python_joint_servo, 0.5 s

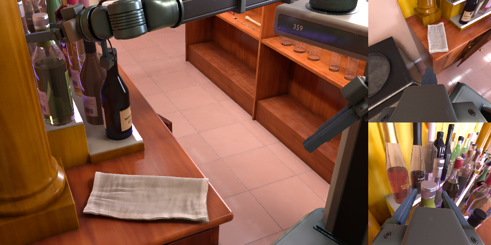R joints 3 143 143 -74 -66 83, 825 -414 295, 37 -89 -25, -92 -38 0, 64. L joints 9 11 30 36 -68 -62, 595 130 176, 45 -47 -76, -71 -70 1, 0. Torso joints 842. Camera 1155 422 591, -56 -63 -53, -74 67 -1
right.servo_j([0.045, 0.143, 0.143, -1.290, -1.150, 1.453])
right.gripper.move(0.064)
left.servo_j([0.164, 0.011, 0.030, 0.621, -1.190, -1.080])
left.gripper.move(0.000)
torso.move(0.842)

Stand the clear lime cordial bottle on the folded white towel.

right.gripper.move(0.024)
